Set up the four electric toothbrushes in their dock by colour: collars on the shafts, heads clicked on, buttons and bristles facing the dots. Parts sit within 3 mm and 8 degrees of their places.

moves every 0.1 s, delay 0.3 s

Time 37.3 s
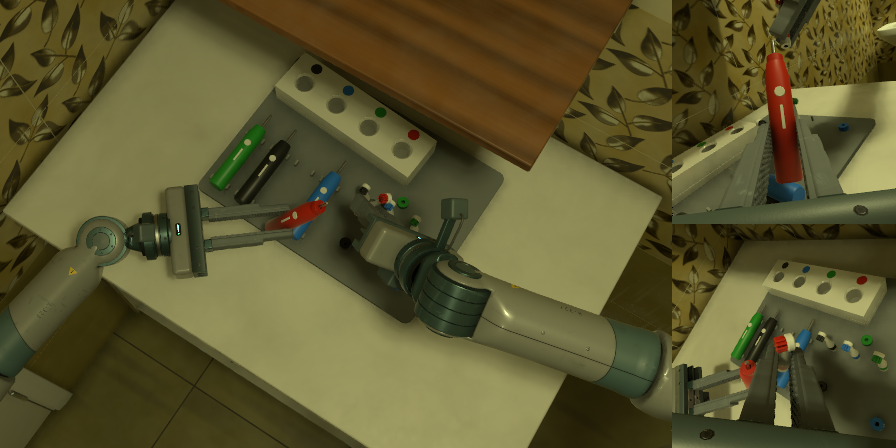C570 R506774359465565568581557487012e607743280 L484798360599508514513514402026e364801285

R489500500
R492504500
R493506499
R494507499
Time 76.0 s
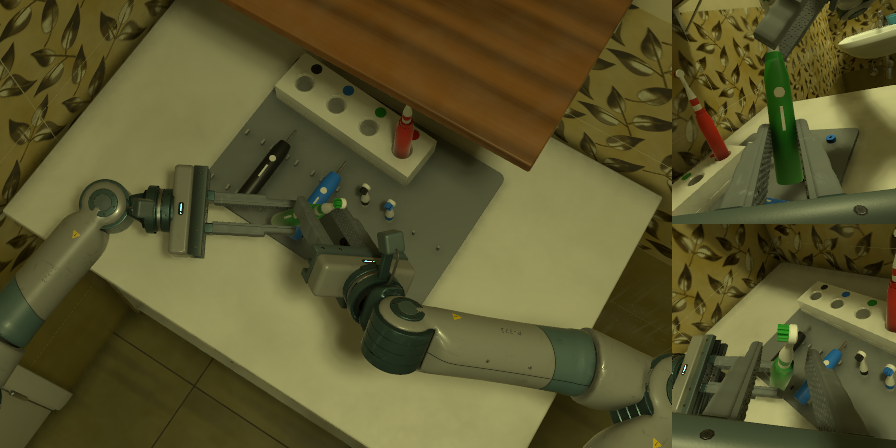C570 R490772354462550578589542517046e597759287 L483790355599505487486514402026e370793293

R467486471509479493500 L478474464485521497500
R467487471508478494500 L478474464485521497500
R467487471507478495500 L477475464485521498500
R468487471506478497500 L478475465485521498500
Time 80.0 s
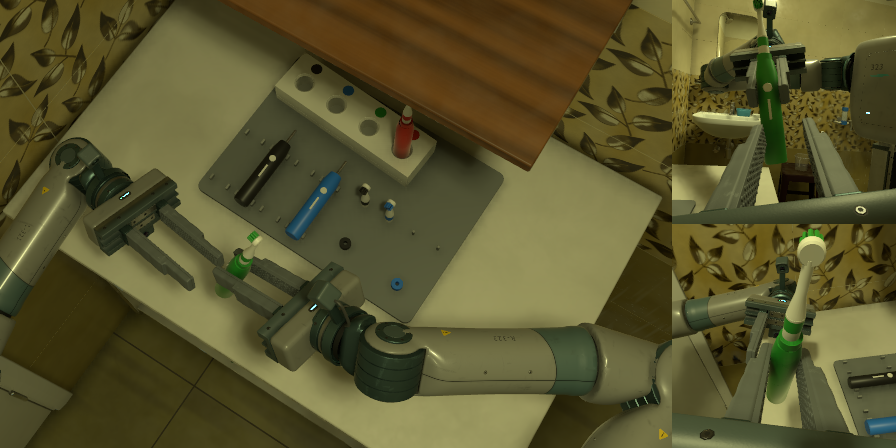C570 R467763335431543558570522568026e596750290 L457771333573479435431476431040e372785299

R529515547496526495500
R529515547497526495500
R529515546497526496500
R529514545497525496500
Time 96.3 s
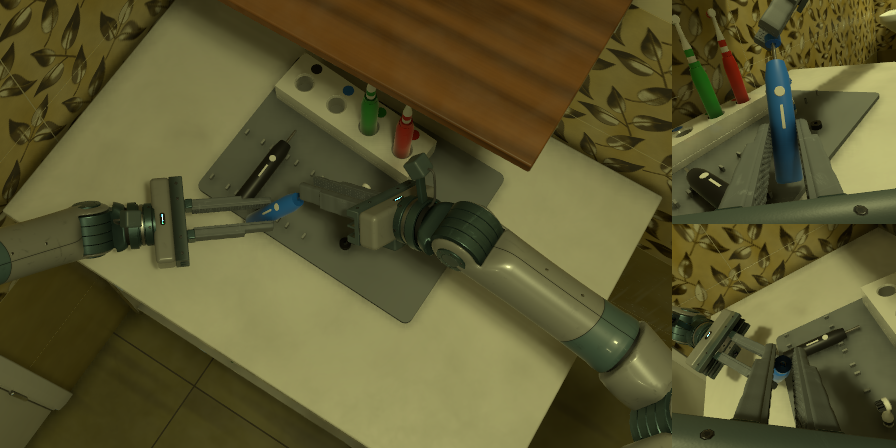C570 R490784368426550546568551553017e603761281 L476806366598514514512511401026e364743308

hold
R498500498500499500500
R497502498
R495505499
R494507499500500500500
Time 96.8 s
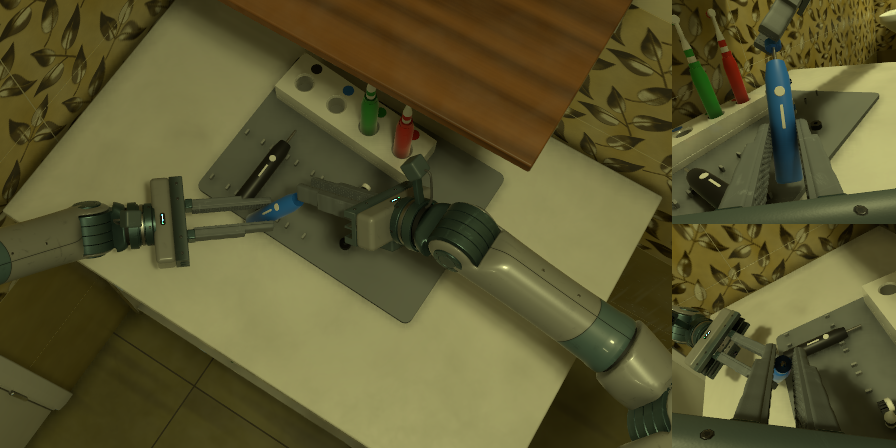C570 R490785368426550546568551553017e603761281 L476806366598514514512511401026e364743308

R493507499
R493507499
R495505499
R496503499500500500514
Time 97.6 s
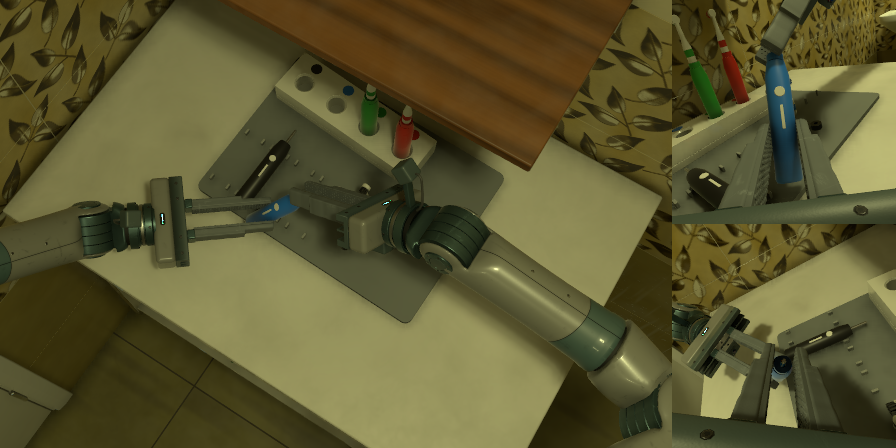C570 R487788368426550545567551554031e601763282 L476806366598514514512511401026e364744308

hold
R500499498
R502497498
R506494496
R512488495
R518484492500500499500
R527486491501500496500
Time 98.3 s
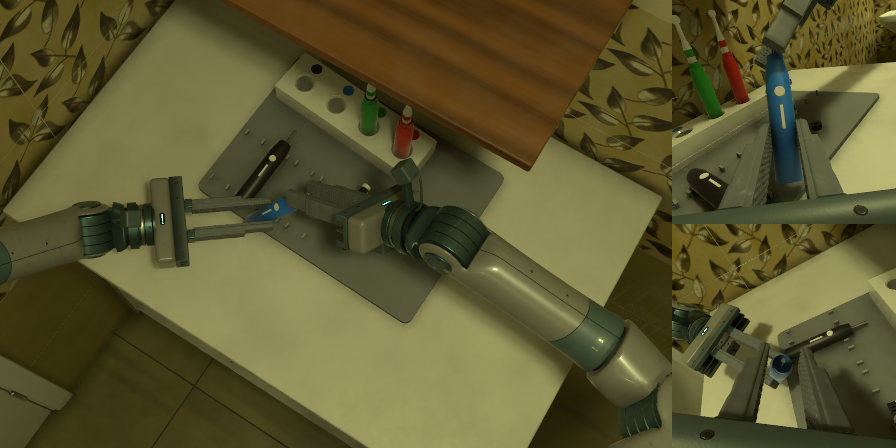C570 R487788368426550545567551554031e601763281 L476806366598514514512511401026e364744308

R533491489502499492500
R541500489504498486500
R546508489505498482500
R549515489505498479500e517483483
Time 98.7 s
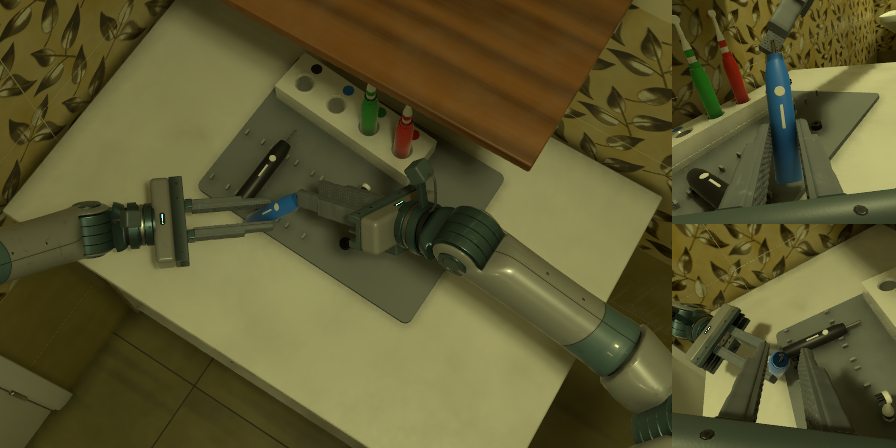C570 R493784365427552545568549554031e606759277 L476806366598514514512511401026e364744308

R549520490505498478500e515485484
R545528494505498478500e510489489
R540537499505498478497
R533545505505498480500
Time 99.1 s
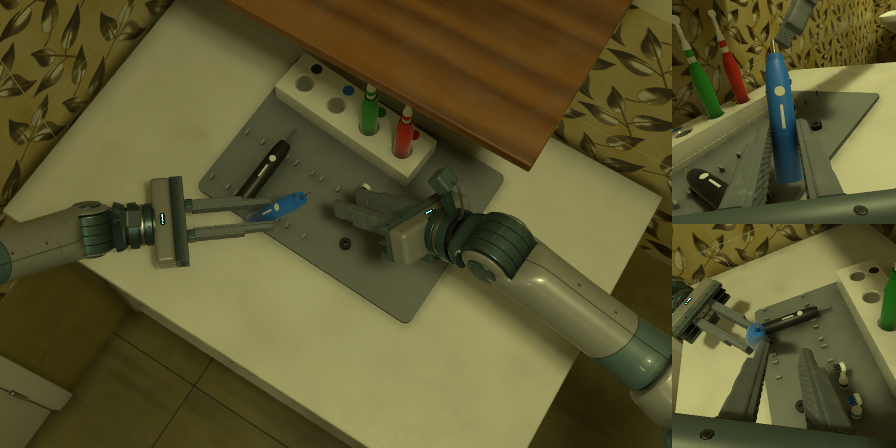C570 R510788362439564547576530558031e612754271 L476806366598514514512511401026e364744308

R526547509504498482500
R519541509503498486500
R512531507502499489500
R507517504
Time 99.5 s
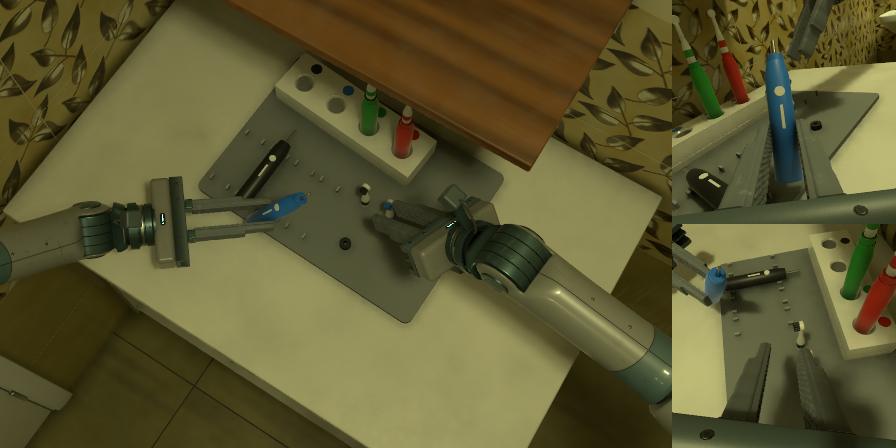C570 R522801363453573550579509561028e614754269 L476806366598514514512511401026e364744308

hold
hold
hold
hold
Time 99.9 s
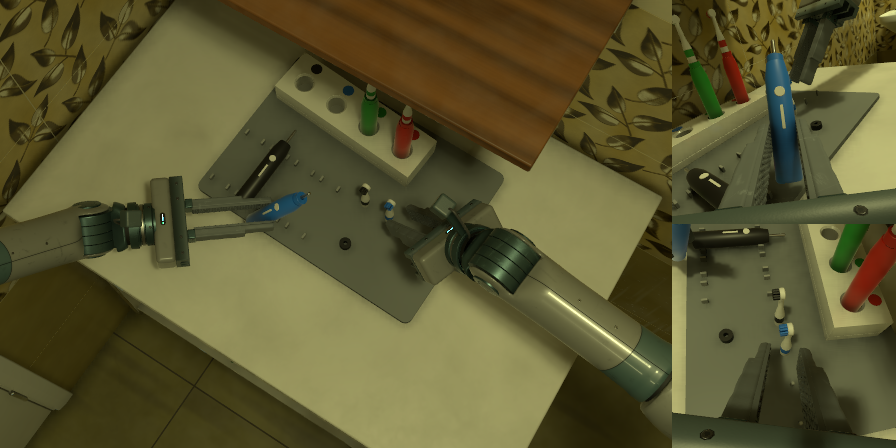C570 R525809365460576550579501562028e612756270 L476806366598514514512511401026e364744308

R497502501
R495506503
R492511506500501500500
R490516509
R489518511
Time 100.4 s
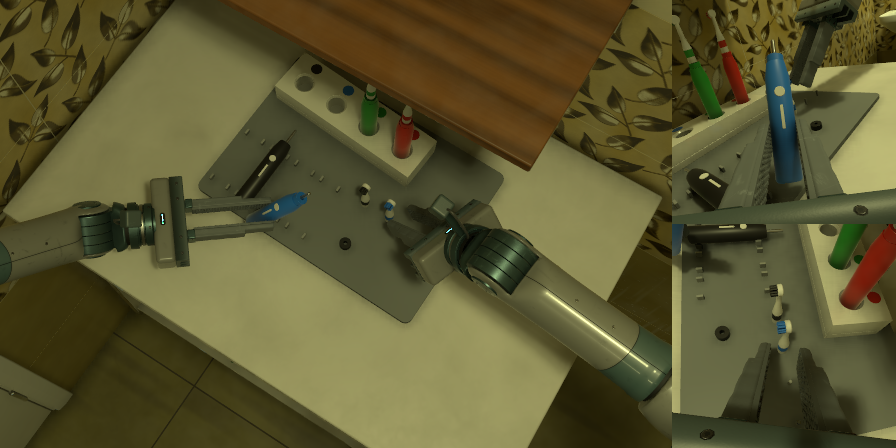C570 R525810365460577550579500562028e612756271 L476806366598514514512511401026e364744308

R490518512501501500500
R491515510
R493512508
R494509505
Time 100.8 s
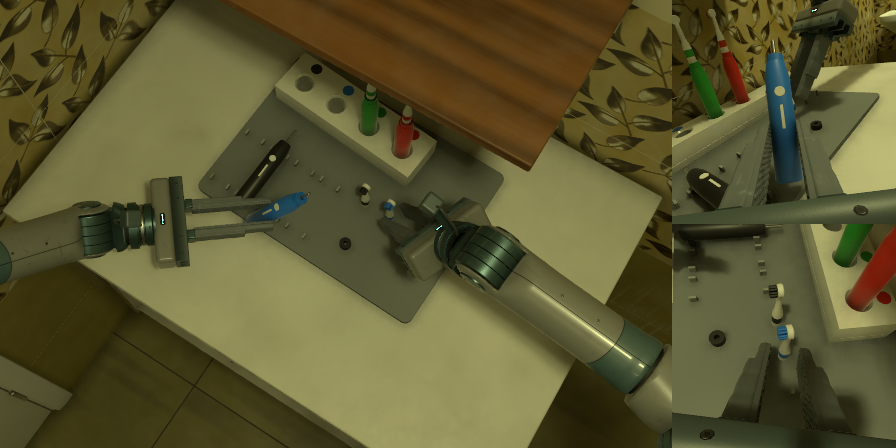C570 R522816369460577551579501561028e609760274 L476806366598514514512511401026e364744308

R496505504
hold
R499500500
hold
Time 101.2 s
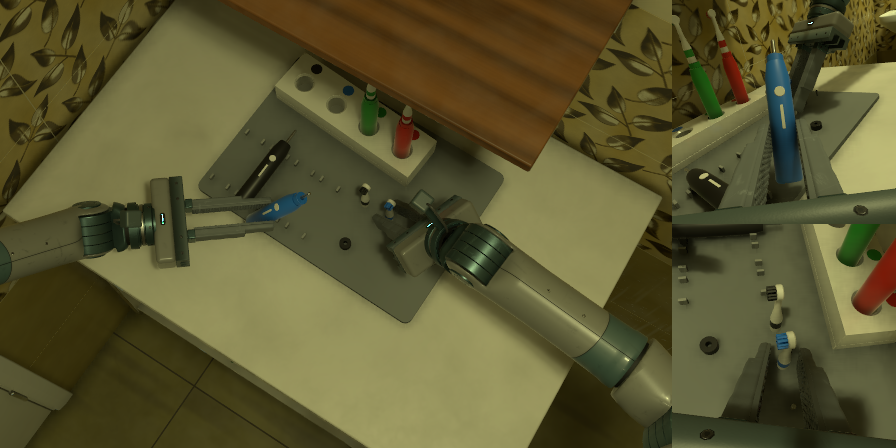C570 R520820371461576551580500561028e606762276 L476806366598514514512511401026e364744308

R499499499500500500471
hold
hold
hold
hold
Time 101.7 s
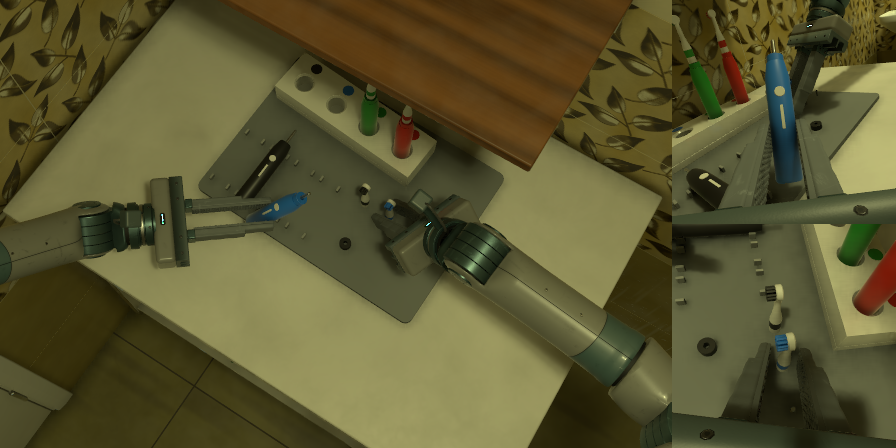C570 R520820372461576551580500561012e606762276 L476806366598514514512511401026e364744308

hold
R499496499
R499492499
R499484499
R500478498
R500472496499501501500
R500469494499503502500
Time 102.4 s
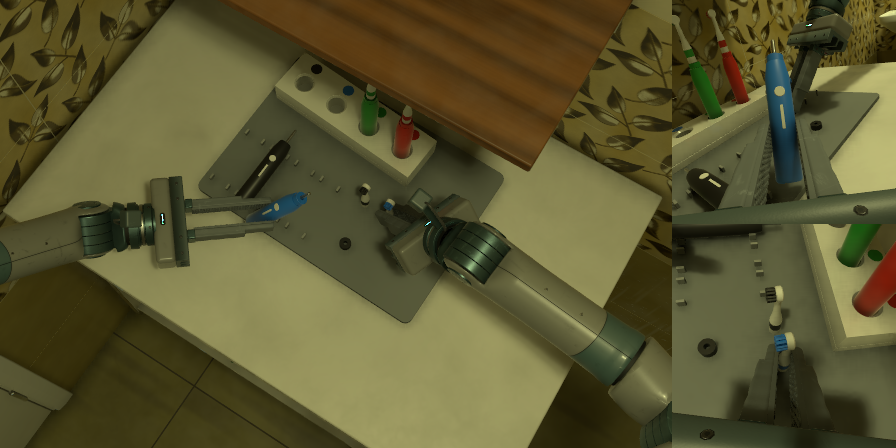C570 R520819372461576551580500561012e606761276 L476806366598514514512511401026e364744308

R497468491498507506500
R493470489496511510500
R488473489495514514500
R485475489494517516500
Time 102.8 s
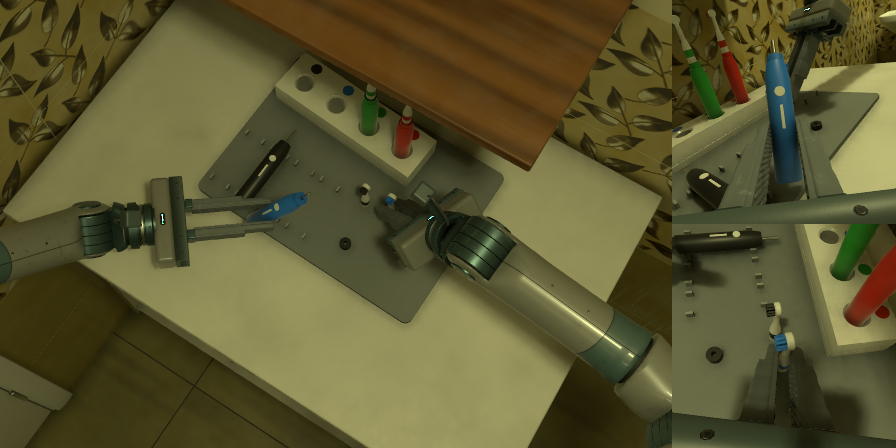C570 R520811371461576552581502559012e608758276 L476806366598514514512511401026e364744308

R483478489494518517500
R482478490494518518500
R482478490494518518500
R482478490494518518500
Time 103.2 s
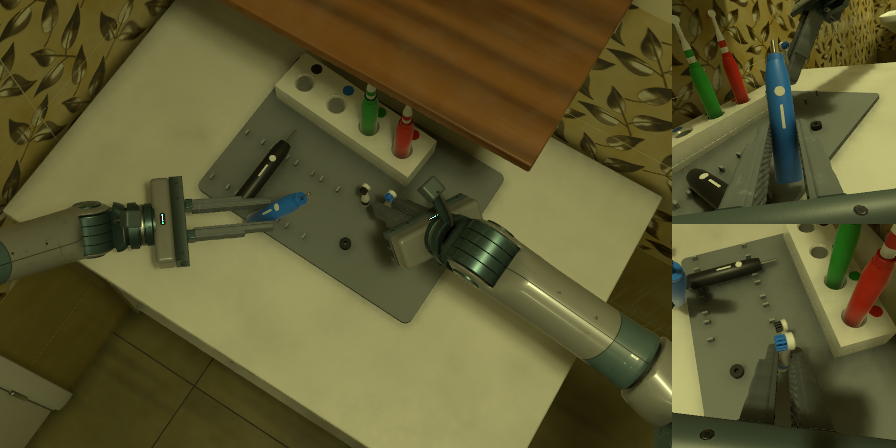C570 R516801367458572554588520542012e609758275 L476806366598514514512511401026e364744308

R483477490494519518500
R483478490494518518500
R483478490495518517500
R484479491495517516500
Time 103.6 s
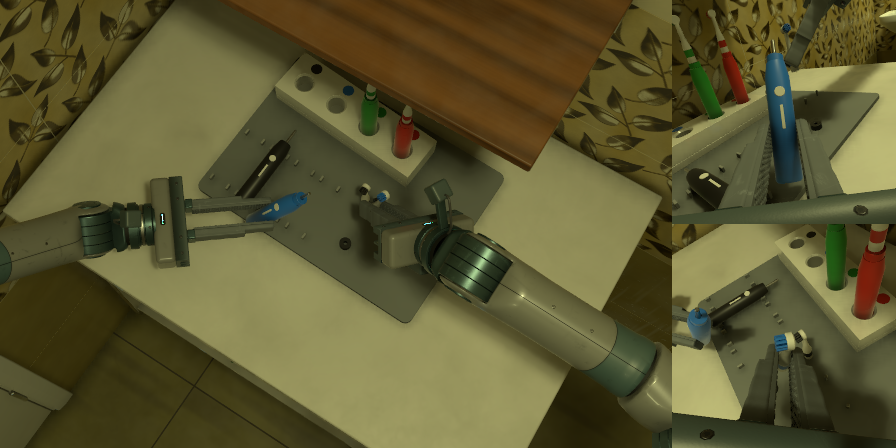C570 R510795364455567559589540522012e608760274 L476806366598514514512511401026e364744308

R487484492496514513500
R491487494497510510500
R495493496498506506500
hold
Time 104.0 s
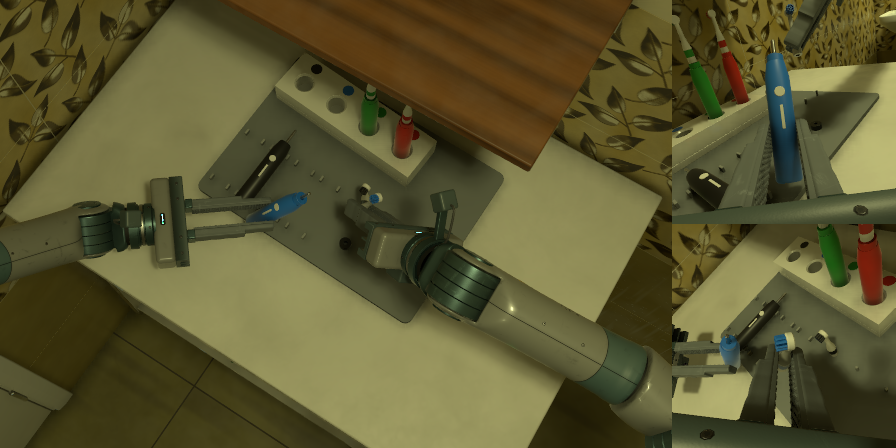C570 R505788362455563564583556503012e607763275 L476806366598514514512511401026e364744308

hold
hold
hold
hold
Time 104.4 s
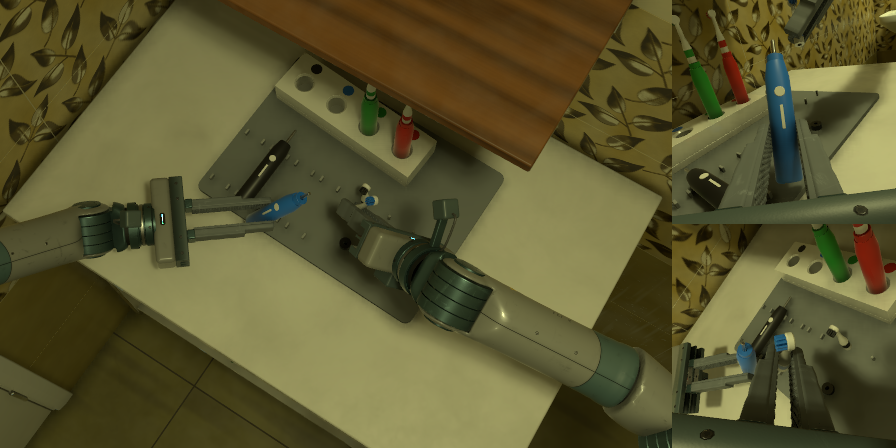C570 R504787361455562565579561497012e606764275 L476806366598514514512511401026e364744308

hold
R496496501
R492494504
R485489508
R480486512500501500500
R477484513
R477486513
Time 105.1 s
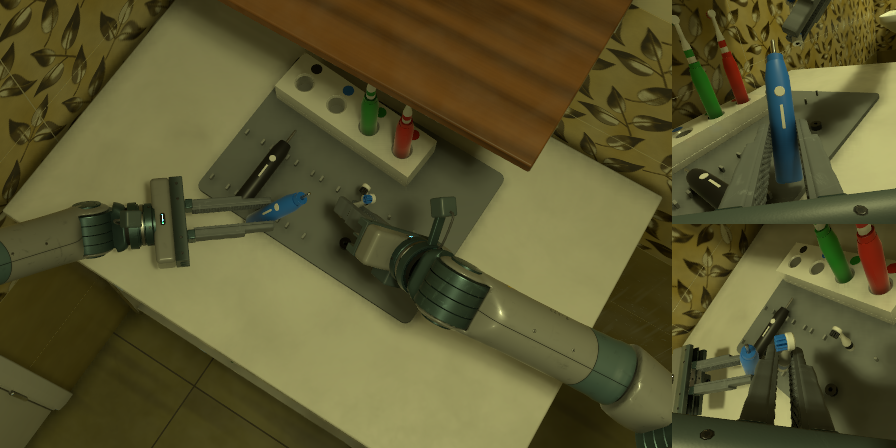C570 R502785363455562565579561497012e604763278 L476806366598514514512511401026e364744308

R481491510
R485496506
R489501502
R492504500
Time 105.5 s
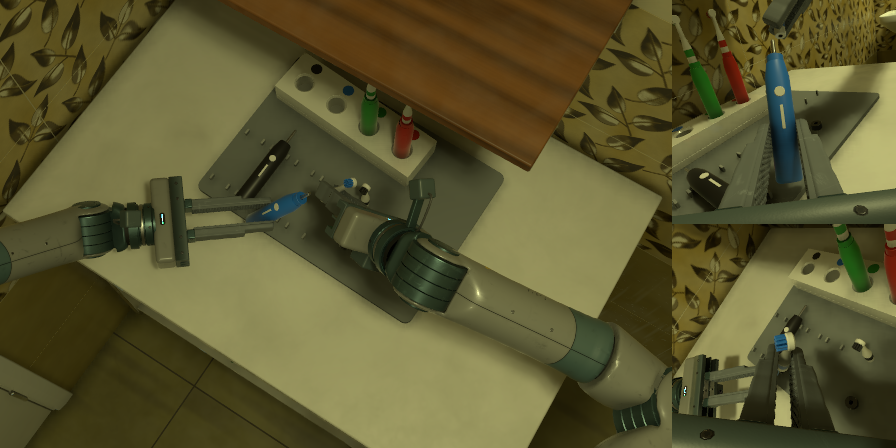C570 R495781367456562565579561497012e598763285 L476806366598514514512511401026e364744308

R493506499
R493507499
R494506499
R496505499
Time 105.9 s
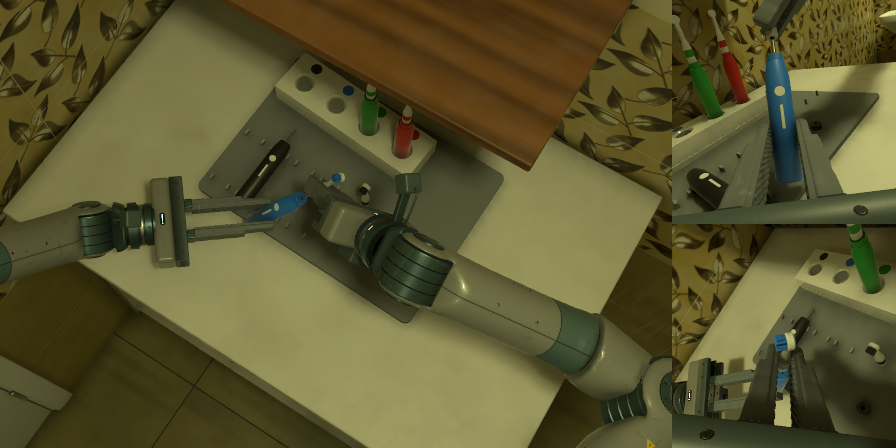C570 R492783368456562565579561497012e595764287 L476806366598514514512511401026e364744308

hold
hold
hold
R497502499 L502497499
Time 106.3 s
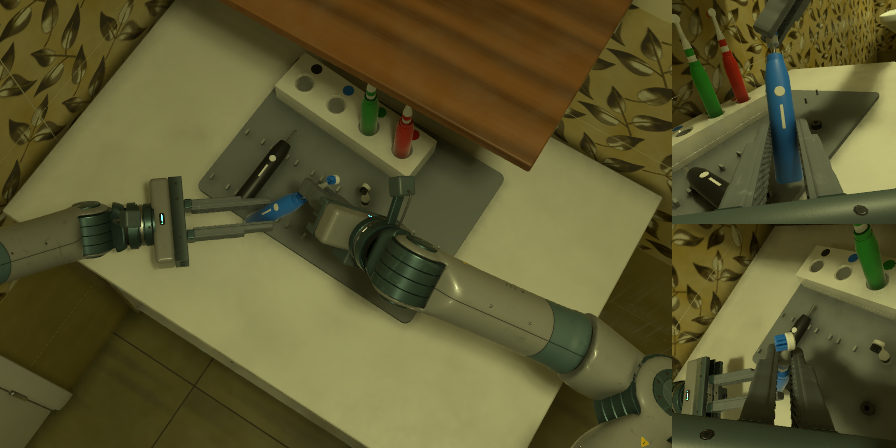C570 R491784368456561565579561497012e594765287 L476807366598514514512511401026e364743308

R496504499 L503496499500500498500
R493508499499499500500 L505493499500500497500
R490511500498499500500 L507491499501500496500
R488514500 L509488499501501496500
R486517499497498500500 L511486498501501495500
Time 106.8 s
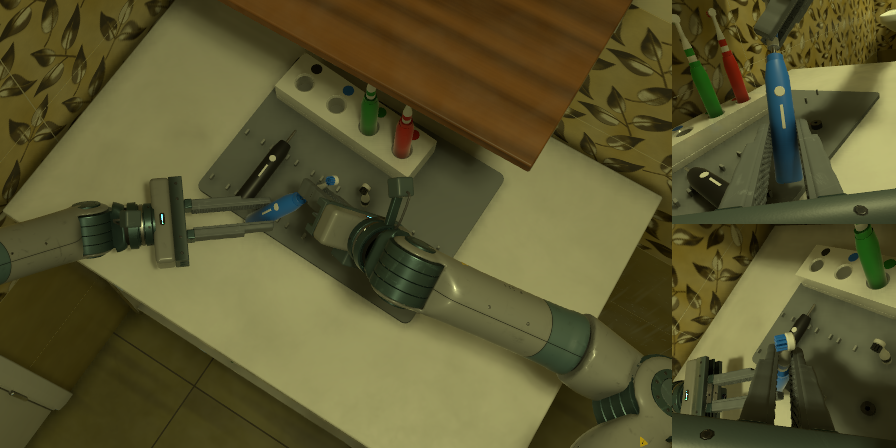C570 R491785368456561565579561497012e594766287 L476807366598514514513510401026e364744308

R486517499 L512485498
R487516498 L512484497
R490513497 L511485497502502496500
R493509496499499500500 L510487497502502497500
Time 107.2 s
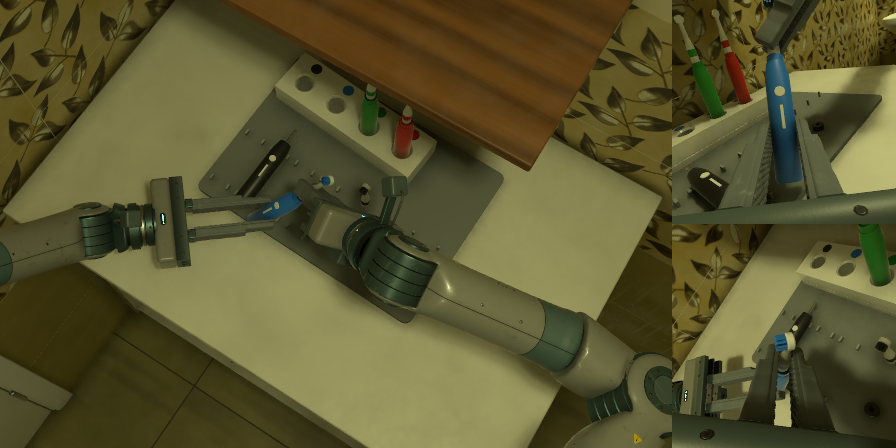C570 R489787369456562565580560497012e592766288 L476807367598513515514509401026e363745308

R497505496 L506491497502502498500
R500500495500500500500 L503495497501502500500
R501498496 L500498497
R502497497500500500500 L499499498500501501500
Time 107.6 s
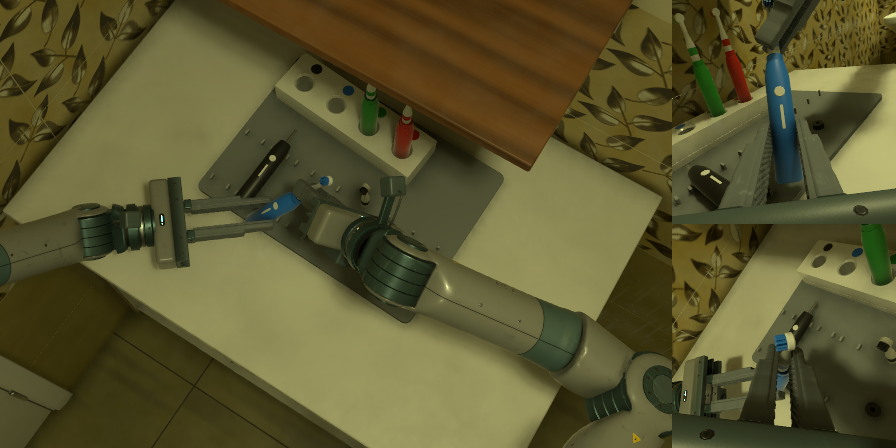C570 R489787368456562565580560497012e593767288 L476807367598513515513510401026e363744308

R501497498500500500500 L498501499
hold
hold
hold
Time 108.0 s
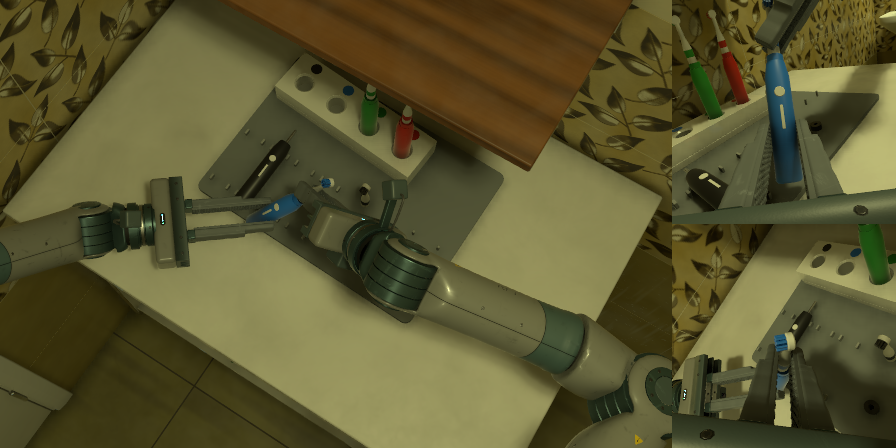C570 R489786368456561565579561496012e593766288 L476806366598514513512510401026e364743308

R501497498500500500534
hold
hold
hold
hold
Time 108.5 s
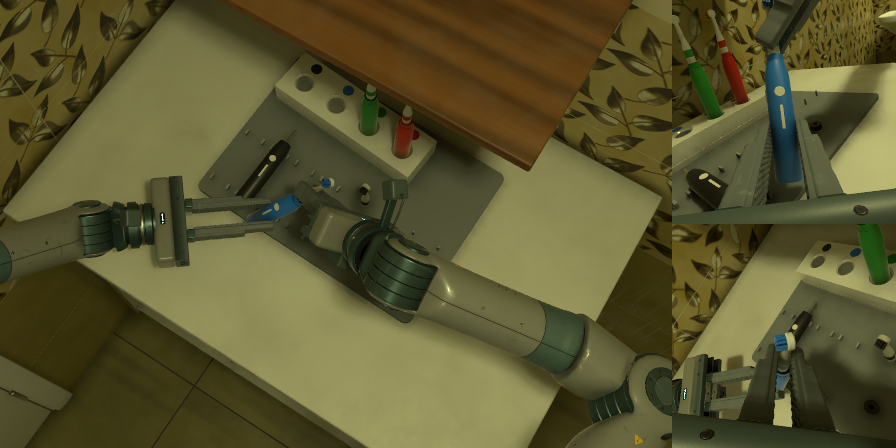C570 R490786368456561565579561496042e593766288 L476807366598514514512510401026e364743308

hold
R498498497501499499500 L499496497500501499500
R495496494503498498500 L499493494499503498500
R490492488507495497500 L497486487496507497500
R484487480511492496500 L495479480494513495500
R479482474515489495500 L493472473491517494500
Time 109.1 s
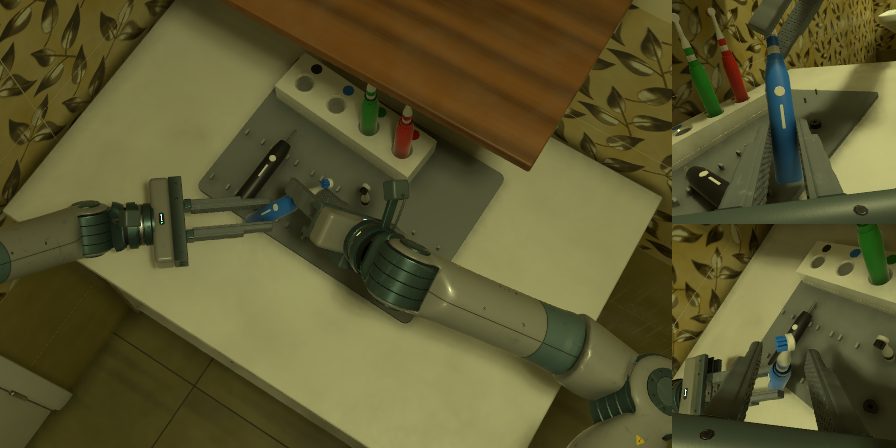C570 R489786367456561566580560498046e593766288 L475806366598514513511510401026e364743308

R476479470518486494500 L491468469489520494500
R474478468519485493500 L490466466488522494500
R473477468519484493500 L489466466488523493500
R472477468518483493500 L488465466488523493500
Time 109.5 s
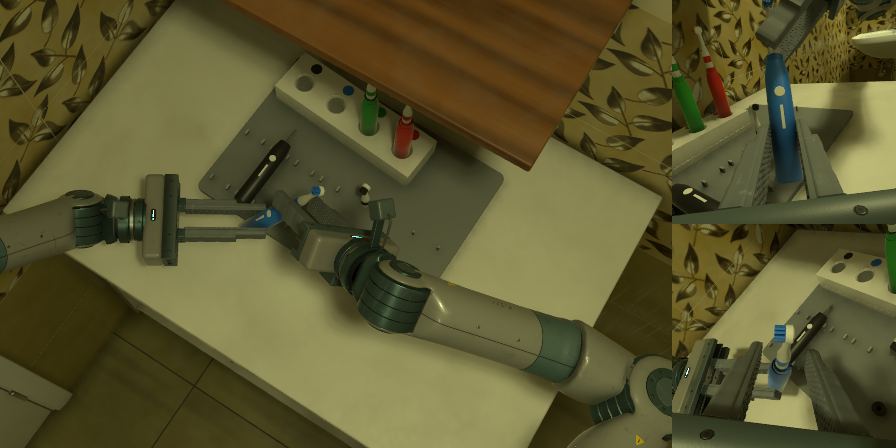C570 R484781360452554569582555514046e594767287 L474799359600509496496501400026e366738310

R472477468517482494500 L487465466488523493500
R473477468515481494500 L487464466488522493500
R474478469514480495500 L487465467489522493500
R475479470513481495500 L487466468489521493500
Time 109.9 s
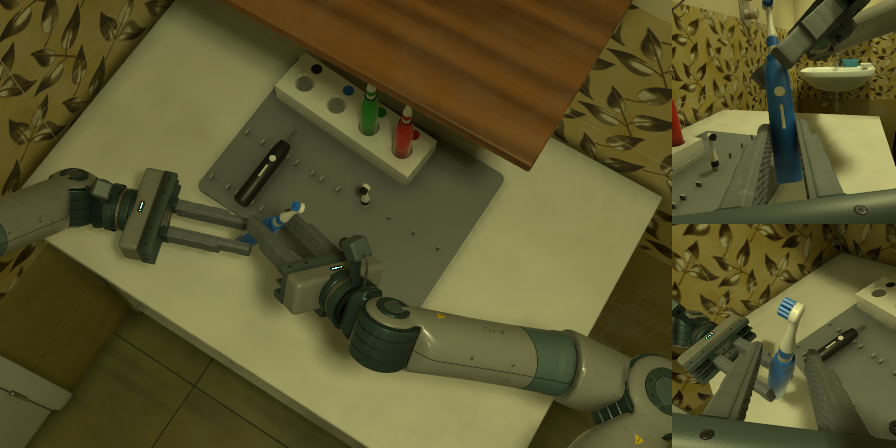C570 R474773349442543569581541543046e594766288 L469787347595498468468488406026e370735311

R477481472512481496500 L487468470489520493500
R480484476509484497500 L489472474490517494500e510510504
R485487482507488498500 L491479481493513496500e505512502
R490491487504492498500 L494486487496509497500
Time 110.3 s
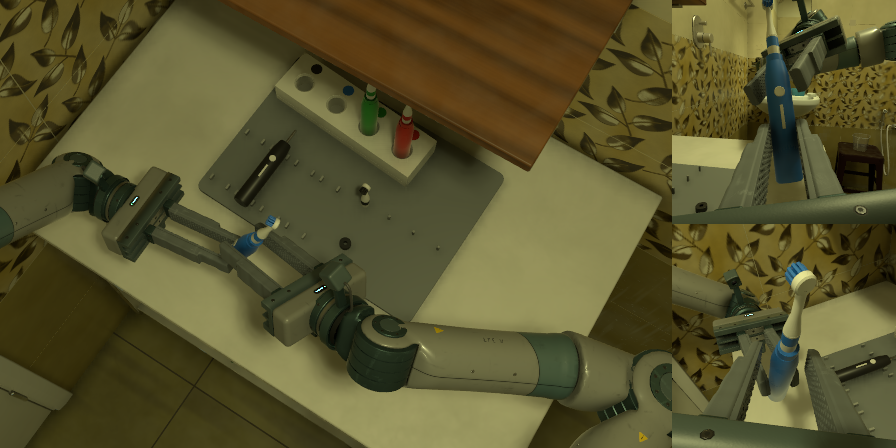C570 R467768341431538562573530562046e594762288 L466777338586488450449480416026e373735312

hold
L498496496499502499500
hold
hold
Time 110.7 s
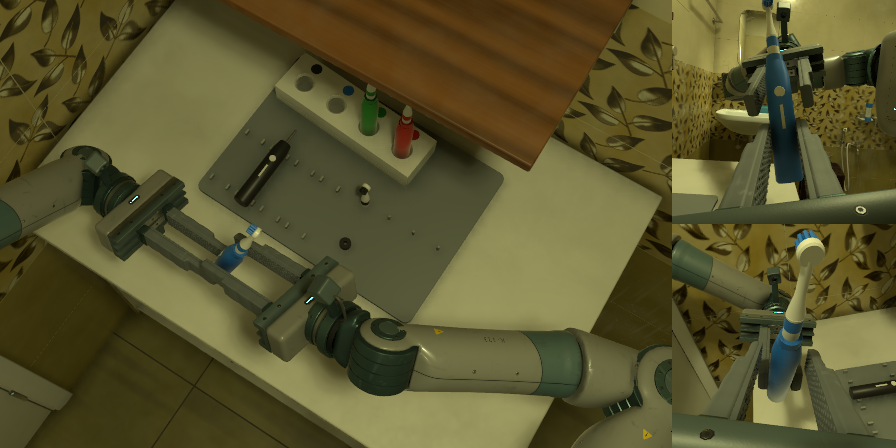C570 R463764336426536556566524571046e595759289 L463772334578481441438477425026e374737313

hold
R499499499500500500460
R499499499500500500460
R499499499500500500463
hold
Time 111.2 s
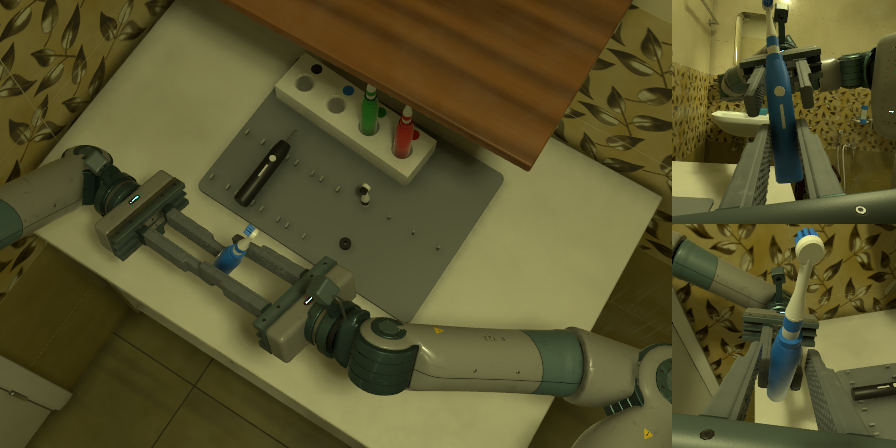C570 R463764336426536556566524571037e595758289 L463772333578481441438477425026e374737313

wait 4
L501498498
hold
hold
L501499498500500500514
hold
hold
hold
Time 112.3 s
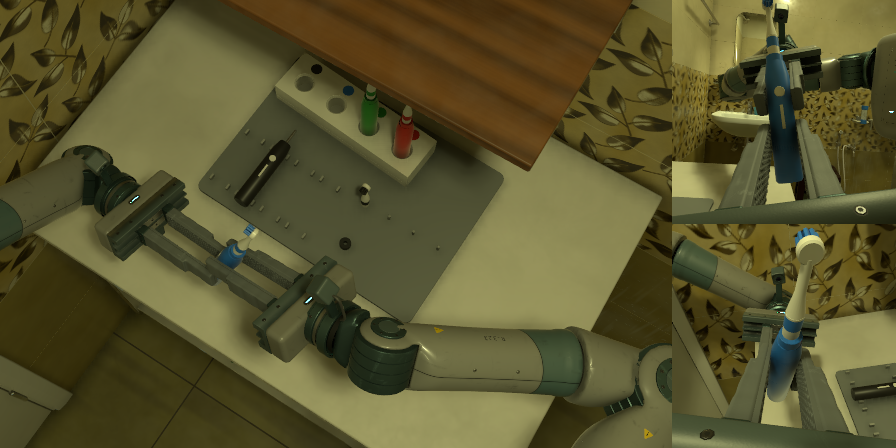C570 R463764336426536556566524571026e595758289 L463772333578481441438477425026e374737313

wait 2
R500498498 L499499499
R501498498 L496500501
R502498498 L491501505
R504498498 L485503510
R506498501500502500500 L480504513
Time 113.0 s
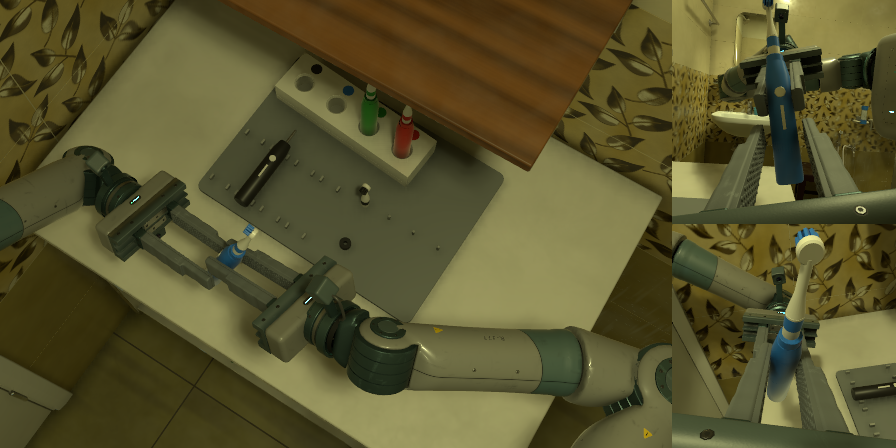C570 R463764336426536556566525571026e595758289 L463772334578481441438477425040e374737313

R510500510499507499500 L481504513
R513504521498513498500 L484502510
R515508532497518497500
R517510540496521496500 L495500502
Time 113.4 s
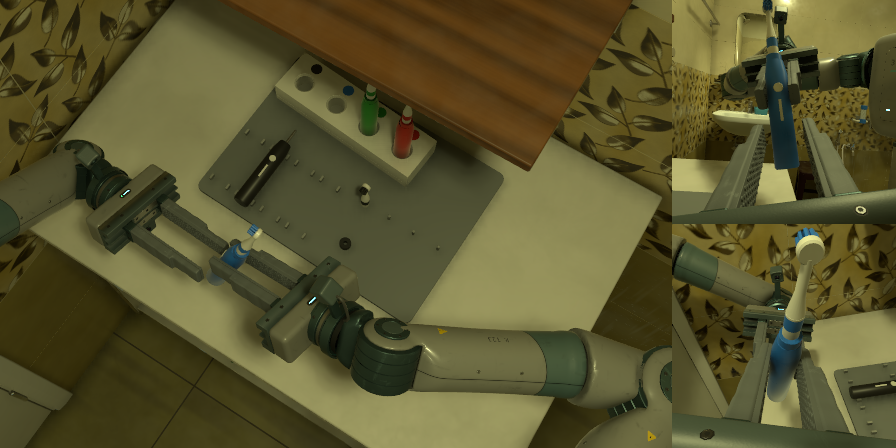C570 R465764337427536558567525570026e596758288 L458773338578481441438477425040e374740312

R519512544495523496500
R519512545495524496500
R520512545495524496500
R520512544495525496500
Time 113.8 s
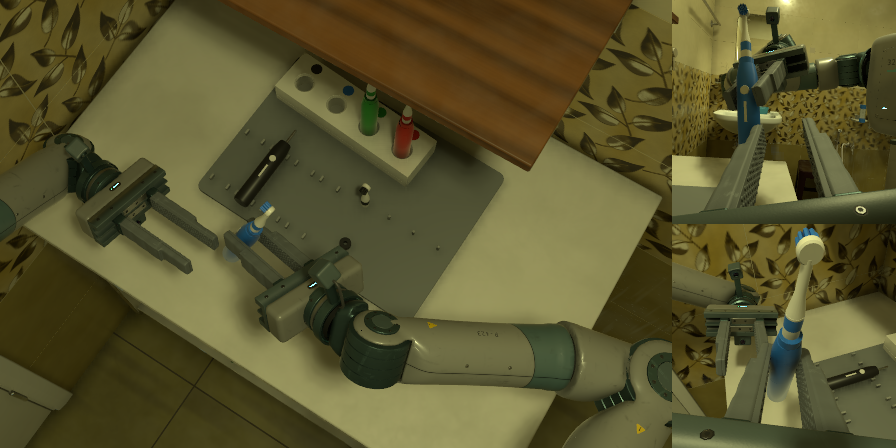C570 R471768351444543571583524550026e591759292 L456774339578481441438477425040e374741313

R520511544496525495500
R520511544496524495500
R520511544496524495500
R520512543495524496500
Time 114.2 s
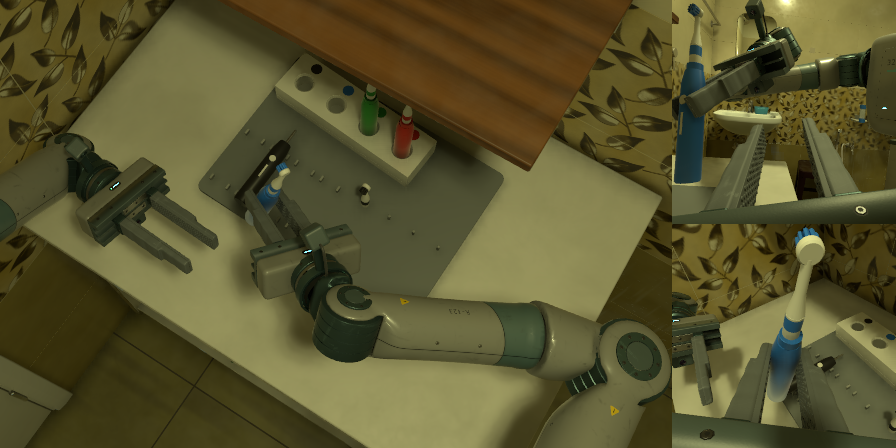C570 R476772364464548580593523528026e582760299 L456774339578481441438477425040e374741313

R520512542495524496500
R521512541495525496500
R521511541496524496500
R520510541496524496500
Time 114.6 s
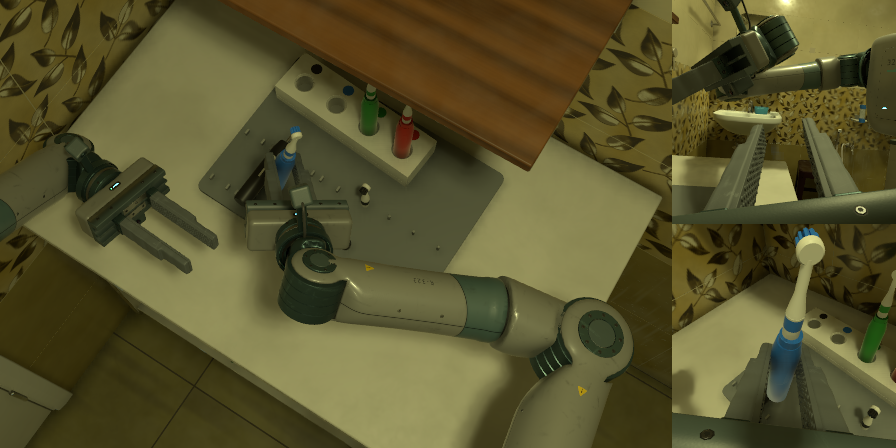C570 R484777380492555583598518498026e571759305 L456774339578481441438477425040e374741313

R520510541496524495500
R520511540495524495500
R520511540495524495500
R520510540496524496500
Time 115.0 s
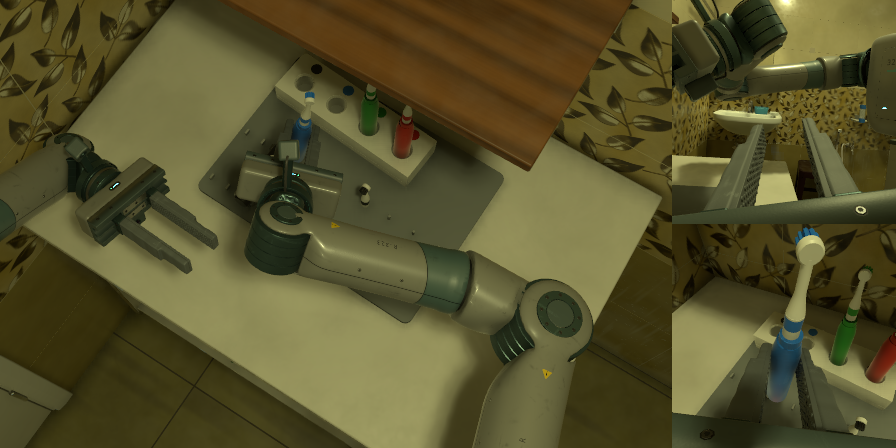C570 R490780392513559580596514474026e559757310 L456774339578481441438477425040e374741313

R520510539496524496500
R519510538496523496500
R518511535496522496500
R516511531497520496500
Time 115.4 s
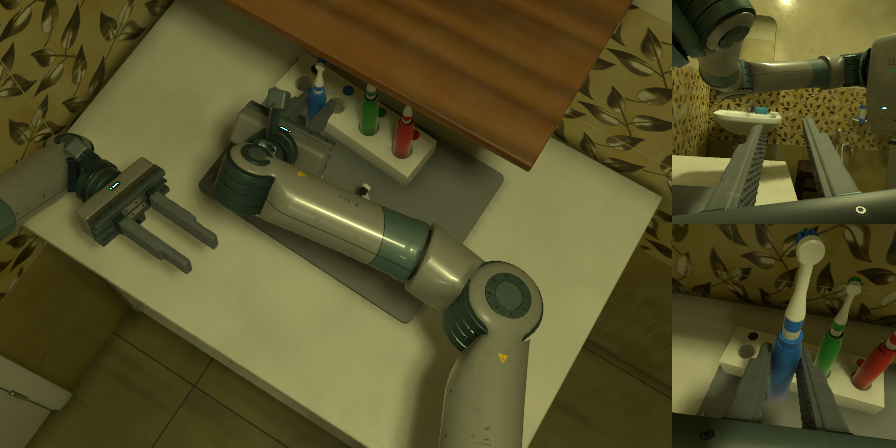C570 R497785407540562568584506445026e543755314 L455774339578481441438477425040e374741313

R512510522498515497500
R509508514499509498500
hold
hold
